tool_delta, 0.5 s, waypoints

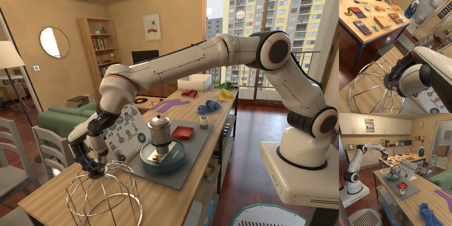R -264 354 426, 1 100 1, -97 0 23, 5, tips 22 51 177, 34 77 178, 9 78 178, -15 61 80, -31 60 73. Camera 1426, -3 40 92, 100 8 0

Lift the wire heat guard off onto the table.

R502498499500500500506t500498500i500503500m500503500r500500499l501500500
